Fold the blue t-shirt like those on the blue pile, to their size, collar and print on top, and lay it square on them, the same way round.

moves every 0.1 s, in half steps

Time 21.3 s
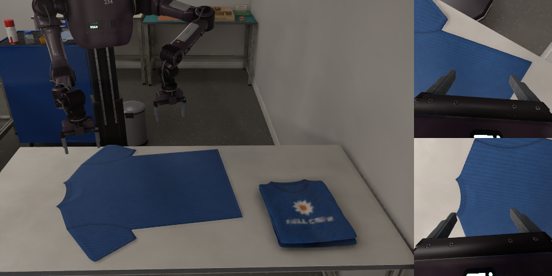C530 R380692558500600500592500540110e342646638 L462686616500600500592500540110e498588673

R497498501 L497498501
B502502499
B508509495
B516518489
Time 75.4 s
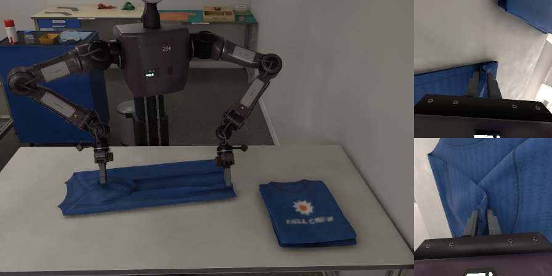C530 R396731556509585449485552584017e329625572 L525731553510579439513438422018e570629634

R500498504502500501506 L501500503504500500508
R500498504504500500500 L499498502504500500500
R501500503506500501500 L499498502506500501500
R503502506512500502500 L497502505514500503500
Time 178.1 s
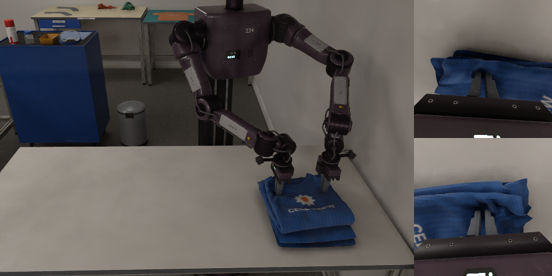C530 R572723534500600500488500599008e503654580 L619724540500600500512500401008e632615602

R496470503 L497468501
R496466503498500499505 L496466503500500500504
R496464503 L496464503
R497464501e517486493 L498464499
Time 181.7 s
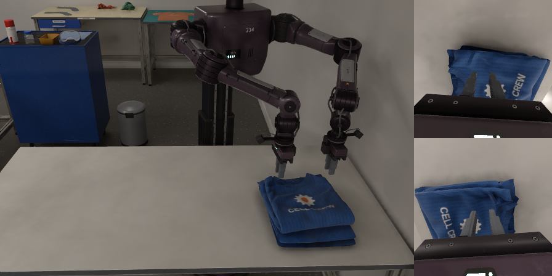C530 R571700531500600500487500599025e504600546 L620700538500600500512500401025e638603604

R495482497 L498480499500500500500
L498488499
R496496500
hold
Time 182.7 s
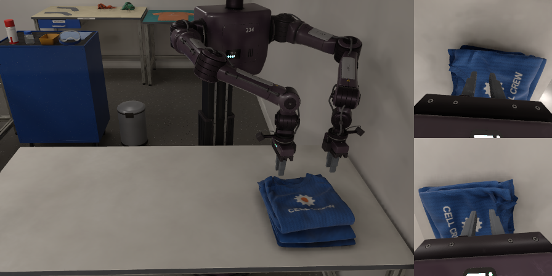C530 R570697531500600500487500599025e503599546 L620697537500600500512500401025e638602604

hold
R497502505500500500503 L497504505500500500503
R495508509500500500509 L497508510500500500509
R495514513 L495512513
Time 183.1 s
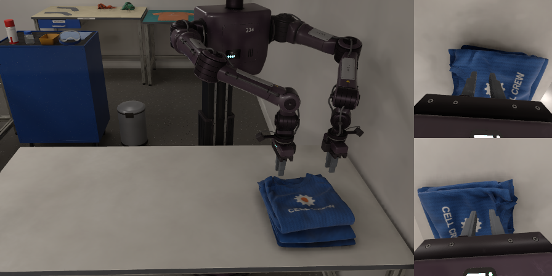C530 R570698532500600500487500599025e503600546 L620699538500600500512500401025e638602605

R493518517500500500517 L494516515500500500517
R492524519 L495524518
R492528519500500500510 L494528519500500500512
R494530519 L493530521
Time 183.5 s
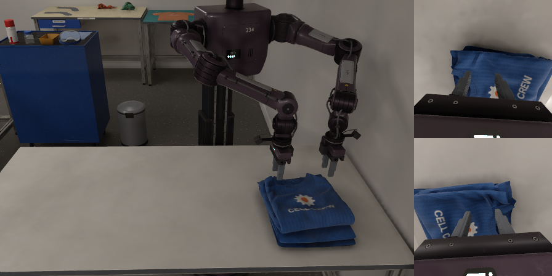C530 R569704535500600500487500599052e503603546 L619704542499600500512500401052e639605606

R494532519500500500510 L494532519498500499510
R493536517 L495536518
R495538513501500498507 L495536513500500500508
R495538509 L495536509e488512489
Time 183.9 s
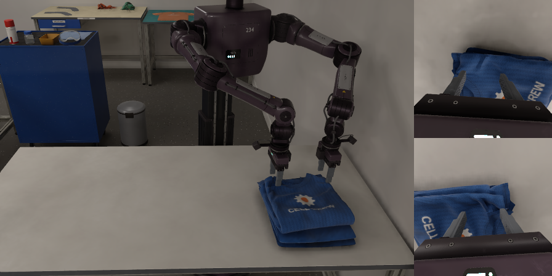C530 R569712539500600500487500599070e504608547 L618712545500600500512500401070e640609608

R495536504e513516509 L495536504
R496534503 L497534501
R497530501 L498532504
R498526504 L498526504
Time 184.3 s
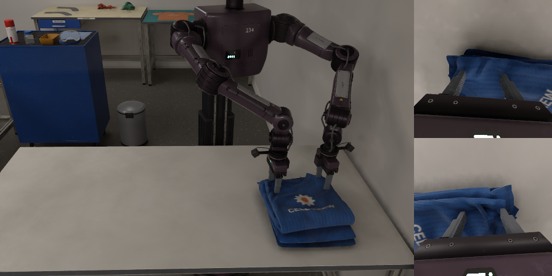C530 R569720539500600501487499599070e506612549 L618720545500600500512500401070e637612606

R498522504 L497520501
R497518501 L497516501
R496512500 L497512501
R497506501 L497506501500500500497
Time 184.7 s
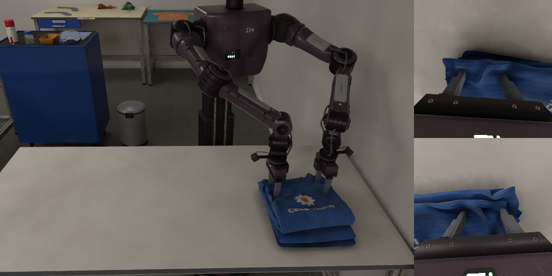C530 R569724539500600501487499599070e507614550 L618724545500600500512500401070e636614605

L496500503500500500509
hold
hold
hold
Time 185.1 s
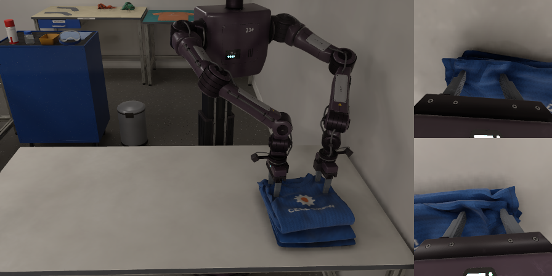C530 R569724539500600501487499599070e507615550 L618725545500600500512500401069e636614605

hold
hold
R497500501498500499503 L499500502500500500503
R496500503
R496500503500502500507 L498498504501500498504
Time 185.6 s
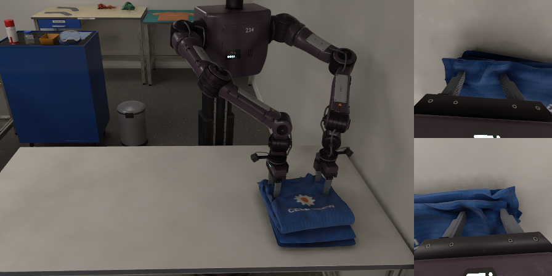C530 R569724539500600500487500599070e507614550 L618725545499600500512500401072e636614605

hold
R495500502
hold
R496500503498500499505 L498500504500500500505
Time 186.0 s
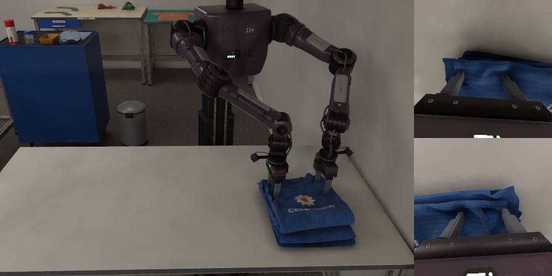C530 R568724539500600501488499599076e507614550 L618725545500600500512500401076e636614605

hold
R495500502500500500505 L498498504500500500505
R493500501
R492500502500500500506 L499500502500500500506
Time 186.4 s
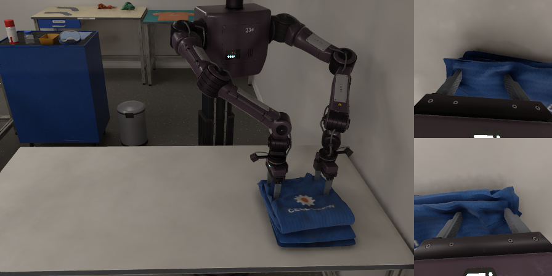C530 R568724539500600501488499599086e506615550 L618725546500600500512500401086e636614606

hold
R495500502498500499506 L496500503500500500506
R495500502 L498498504
R495500502500500500505 L498498504500500500505
